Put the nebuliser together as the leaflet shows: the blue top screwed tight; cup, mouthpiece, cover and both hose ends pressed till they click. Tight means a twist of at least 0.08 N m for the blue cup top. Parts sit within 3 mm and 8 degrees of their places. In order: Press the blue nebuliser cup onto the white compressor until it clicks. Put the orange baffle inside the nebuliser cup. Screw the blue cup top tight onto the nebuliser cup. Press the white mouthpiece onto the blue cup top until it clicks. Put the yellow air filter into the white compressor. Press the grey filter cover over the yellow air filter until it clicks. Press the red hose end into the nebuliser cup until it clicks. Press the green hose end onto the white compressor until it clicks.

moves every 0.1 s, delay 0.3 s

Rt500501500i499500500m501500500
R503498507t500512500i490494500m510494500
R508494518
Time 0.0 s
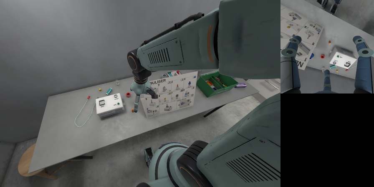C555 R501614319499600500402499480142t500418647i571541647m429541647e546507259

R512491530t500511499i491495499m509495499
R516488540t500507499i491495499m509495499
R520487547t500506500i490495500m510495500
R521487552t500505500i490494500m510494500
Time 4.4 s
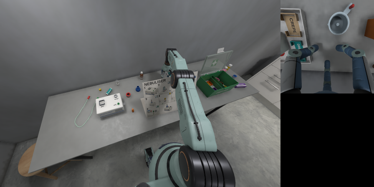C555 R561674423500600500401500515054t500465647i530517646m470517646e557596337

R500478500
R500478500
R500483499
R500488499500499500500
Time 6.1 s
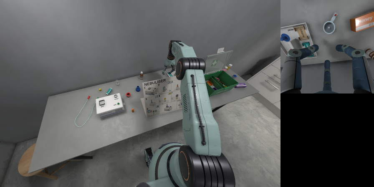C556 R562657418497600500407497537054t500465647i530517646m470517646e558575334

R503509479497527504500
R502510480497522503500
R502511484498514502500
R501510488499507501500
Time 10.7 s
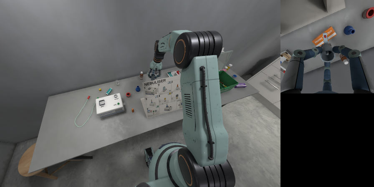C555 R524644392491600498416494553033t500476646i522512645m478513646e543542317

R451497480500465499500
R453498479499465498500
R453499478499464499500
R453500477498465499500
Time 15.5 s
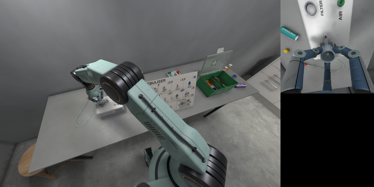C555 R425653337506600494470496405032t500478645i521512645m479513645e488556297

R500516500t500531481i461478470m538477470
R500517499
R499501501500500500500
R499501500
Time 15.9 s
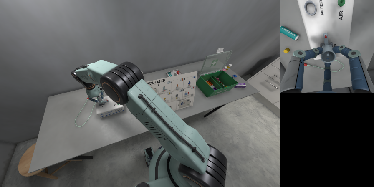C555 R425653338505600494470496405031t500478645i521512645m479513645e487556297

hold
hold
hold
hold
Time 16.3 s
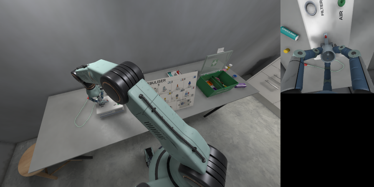C556 R425653337505600494470496405031t500478644i522512645m480513645e488555296

R499500500
hold
hold
hold
R500500500
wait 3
Rt500530482i462478471m537478471
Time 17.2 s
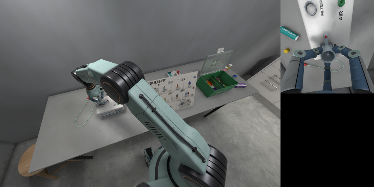C555 R425653337505600494470496405031t500478645i521512645m479513645e488555296

R499501500t500515493i479488490m520488490
R499502499500500499500t500499500i500500501m500500501
Rt500498500i502501500m498501500
Rt500497500i503502500m497502500
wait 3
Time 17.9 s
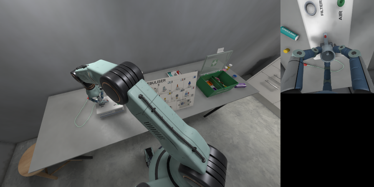C555 R425653337506600494470496405035t500475645i523513646m478513646e488556296

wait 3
R500499500
R500498500
R500493500
R500487500
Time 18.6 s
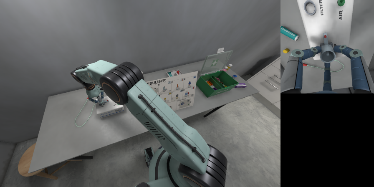C555 R425654337506600494470496405040t500474645i525514646m476515645e488556296

R501482500
R503480500t500498500i501501500m499501500
R510483498500501500500t500496501m498501501
R520486497500502500500i502501501
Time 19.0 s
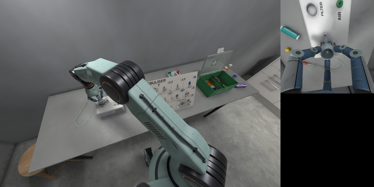C555 R425649337506600494470496405040t500474645i525514646m476515645e488554296

R534490496501505500500t500497501m498501501
R545493495501508500500i501501501
R553496494501514500500
R558500495502521500500m499500500
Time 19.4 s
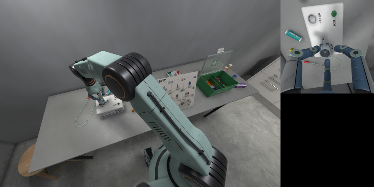C555 R432642336505600494468496405044t500470646i526515646m474515646e493547294

R559507496503525500500
R558515496503528501500
R554524495502527501500
R548532493501522500500
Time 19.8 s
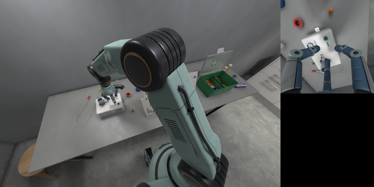C555 R455642334503600496445499416046t500469646i527516647m473516646e507532291

R537536491501515500500
R525536490501509500500
R516530492501505500500
R509522496
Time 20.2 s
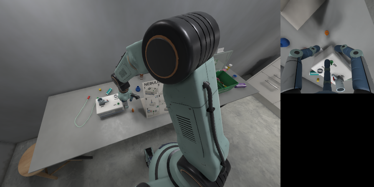C555 R478653332501600499418500442046t500469646i527516647m473516646e518526290

R504514498
hold
hold
hold
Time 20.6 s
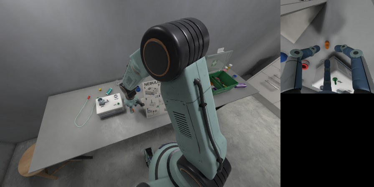C555 R484665329500600500415500448046t500469646i527516647m473516646e517529295

hold
R500509500500501500500t500506500i495497499m506497500
R501518499t500509500m509495500
R501518500t500504500i495497500m504498500
R500513500t500504500i496498500m504497500
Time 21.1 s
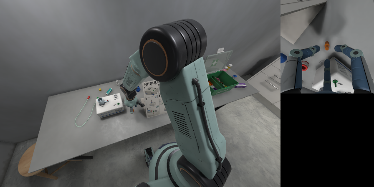C555 R485666329500600500415500447046t500469646i527516647m473516646e517530295

R500506500t500502500i497498500m502498500
R500502500t500501500i499499499m502499499
Rt500504499i494497498m507496498
Rt500501500i499499500m502499500
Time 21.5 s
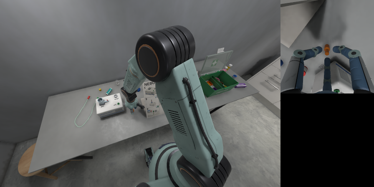C556 R485673329500600500414500448034t500476646i522513647m479512647e514534299

Rt500504498i495497498m505497498
Rt500498501i502501501m498501501
Rt500504501i497499501m503498501
Rt500509502i493496502m506496502
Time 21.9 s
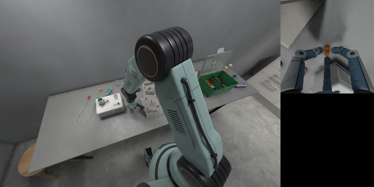C555 R485673329500600500414500448024t500479646i518510645m484509645e514534299

Ri491495501m505497501
Rt500506500i496497500m505497500
Rt500502499i498499499m503499499
Rt500505497i495497496m507496496
Rt500507496i491495495m510495495
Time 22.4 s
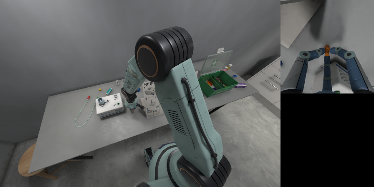C555 R485673329500600500414500448012t500487647i513508647m488507647e514534299

Rt500505498i494497497m506496497
hold
hold
R500488500
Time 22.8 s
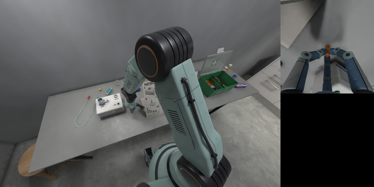C555 R485673329500600500414500448008t500489646i511506646m490506646e514534299

R499475499500502500500
R496464496500507500500
R492458493500513500500
R486456490500522500500
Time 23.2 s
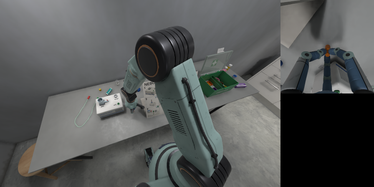C556 R485671329500600500414500448008t500489647i511507646m490506647e515533298

R482458488500529500500t500505497i494496497m508496496
R481461486500528500500t500506497i493495496
R480462485500524500500m509495495
R483470487500515500500i492495496
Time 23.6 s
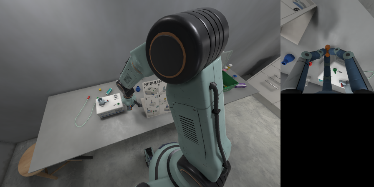C555 R481654326500600500405500467008t500489647i511507646m490506647e520523288

R486478490500508500500
R493488494t500505498i493496497m507496496
R497496498t500504498i495497498m506497497
hold
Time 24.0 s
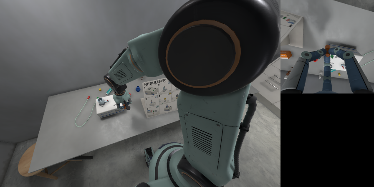C555 R473638320500600501400500501008t500489646i511506646m490506646e523517279

hold
hold
B503504500
B508511500
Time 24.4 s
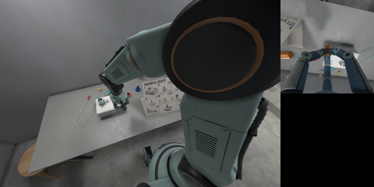C555 R471635318500600500400500504008t500489646i511506647m490506646e524516277

B513519500
B517526500
B520530500
B521531499
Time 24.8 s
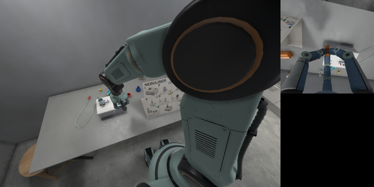C555 R470634318500600500400500504008t500489646i511506647m490506646e523517277

B520530499
B519528500
B515522500
B511516500
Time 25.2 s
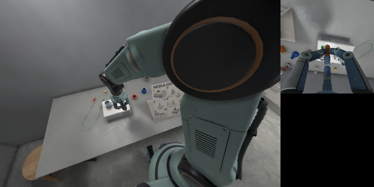C555 R471635318500600500400500504008t500489646i511506647m490506646e524516277

B506508500
hold
hold
hold
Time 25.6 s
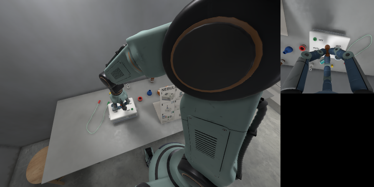C556 R471635318501600500400501504008t500489646i511506647m490506646e525516277

R500500500
hold
hold
hold
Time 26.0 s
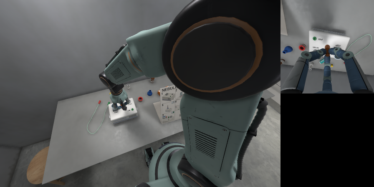C555 R471635318500600500400500504008t500489646i511506647m490506646e524516277

R490499504500505500500t501504498i494497497m505497497
R479498508500511500500
R476499509501519500500
R477499509501525500500
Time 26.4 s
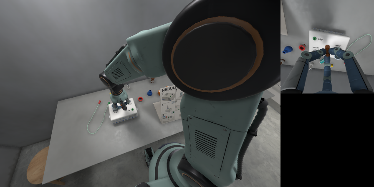C555 R471635318500600500400500505008t500489646i511506647m490506646e524516277

R478500509501525500500
R479502508501522501500t501505498i493496496m507496496
R482505506501516501500t501506498i492496496m508495496
R487508504501509500500t501504498i494497497m506497497
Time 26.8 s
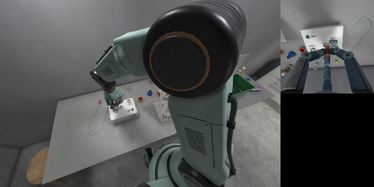C555 R460634322501600501406501535008t500489646i511506646m490506646e518520280

R493506503t501504498
R498502501t501504498
Rt501504498
hold
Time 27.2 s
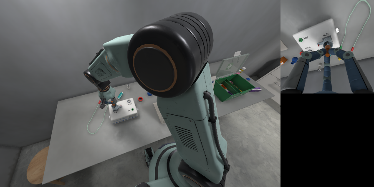C555 R454637325501600502415500553008t500489647i511507646m490506646e512524283

hold
R500506500
R501511500499500500500
R501512500
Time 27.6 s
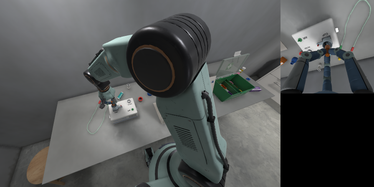C555 R453637325501600502415500553008t500489646i511506646m490506646e512524283

R501509500
R500504500
R500501500
hold
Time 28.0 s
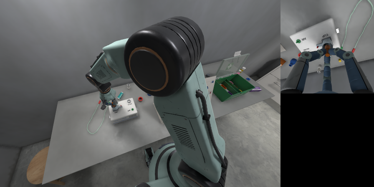C556 R454641325501600501415500553008t500489646i511506646m490506646e511526284

hold
R500501500
R500504500
R500506500
R500506500
R500505500
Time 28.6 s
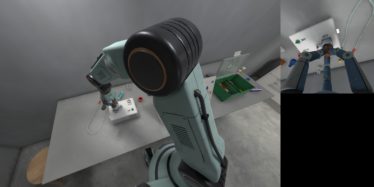C555 R454642325501600501415500553008t500489646i511506646m490506646e510526285

R500505500
R500506500
R500506500
R500505500
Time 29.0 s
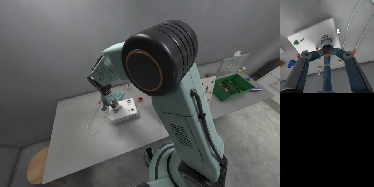C555 R454644325501600501415500553008t500489646i511506646m490506646e509527285

R500505500
R500505500
R500505500
R500506500
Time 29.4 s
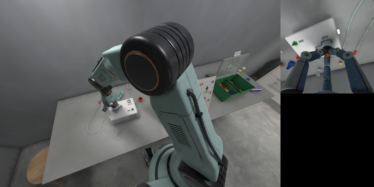C555 R454647325501600501415500553008t500489646i511506646m490506646e508528286

Rt501505498i494496497m507497497
R500499500t501505498m508496496
Rt501505498
Rt501505497i493495496
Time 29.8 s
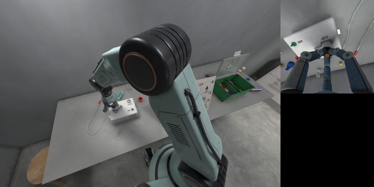C555 R453648325501600501415500553007t500489646i511506646m490506646e507529287

Rt501505497
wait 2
Rt500503499i497498498m504498498
Rt500501500i500500501m500500501
Rt500498500i502501500m498501500
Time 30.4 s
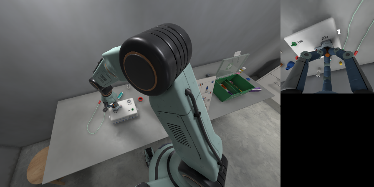C555 R454648325501600501415500553008t500489646i511506646m490506646e508529287

Rt500496500i504502500m496502500
Rt500489499i509506499m490506499
Rt500475500i522513500m480512500
Rt500468500i528517500m476514500
Rt500473500i529517499m476514500
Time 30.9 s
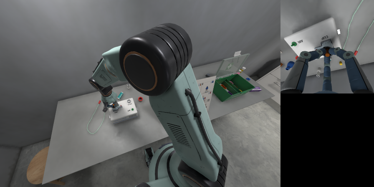C555 R454648325501600501415500553011t500487646i512507646m488506647e508529287

R500500500t500493500i509505500m490506500
Rt500503500i498499500m499501500
Rt500506501i493496502
Ri495497501m503498500
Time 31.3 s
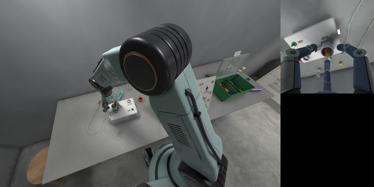C555 R454648325501600501415500553067t500457646i537522646m466519646e508529287

hold
hold
hold
hold
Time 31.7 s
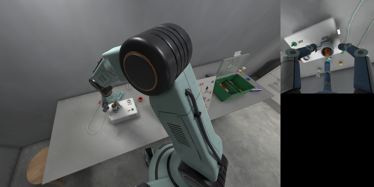C555 R454648325501600501415500553065t500460646i535521647m465520646e508529287

R500499500
R500498500
R500493500
R500483500
R503477502
R509479507
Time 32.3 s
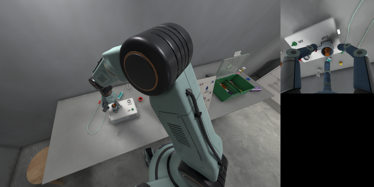C555 R454647325501600501415500553063t500461647i534520647m466520646e508528286

R518483515
R527487522
R536493528
R544501533
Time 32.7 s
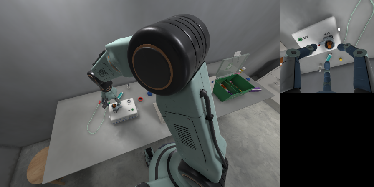C555 R456638327501600501415500553063t500461647i534520647m466520646e512525284

R547511534499499500500
R546519531499498500500
R545524529
R545527529500498500500
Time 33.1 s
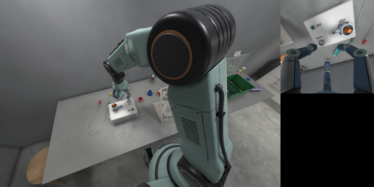C555 R473637340500600501415500553063t500461647i534520647m466520646e520523287

R544527529
R545527530501498500500
R545527530
R543526529500499499500
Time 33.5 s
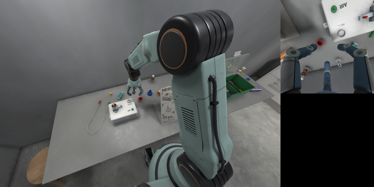C555 R493647353500600499413500550063t500461647i534520647m466519646e526526296

R539525527
R533523523
R525519517
R517515511
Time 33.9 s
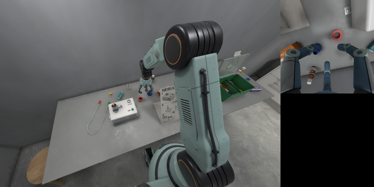C555 R512659366500600499413500548063t500461647i534520647m466519646e532534307

R509510506
hold
R500501500
hold
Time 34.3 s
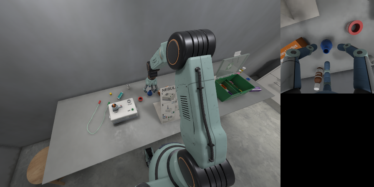C556 R522667373500600499413500548063t500461647i534520647m466519646e536540315

hold
hold
R499510500500499501500
R499520501
R500524501
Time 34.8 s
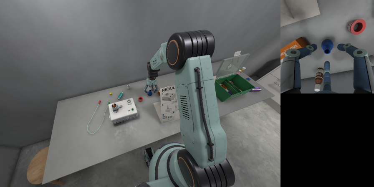C555 R522667373500600500413500548063t500461647i534520647m466519646e536541315

R500523501
R500519500
R500513500
R500506500
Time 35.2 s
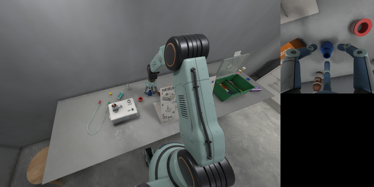C556 R522674373500600499412500548063t500461647i534520647m466519646e536545319

hold
hold
Rt500506500i495497500m505498500
Rt500512500i490494500m510495500
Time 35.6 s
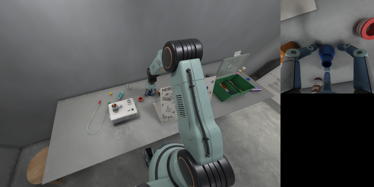C556 R522680374500600499412500548063t500461647i534520647m466519646e535549321

Rt500508500i493496500m507496500
Rt500504499i494496499m506497499
Rt500503500i496498500m503498500
Rt500505499i494497498m505497499
Rt500511497i487493495m512493496
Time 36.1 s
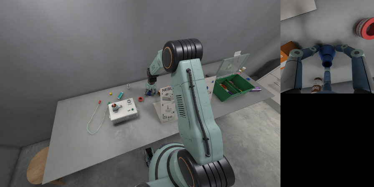C555 R522680374499600500412500548046t500470647i527516647m473516646e535549321

Rt500516494i481489491m519489492
Rm519489491
hold
hold
R500487499500499500500m518490492
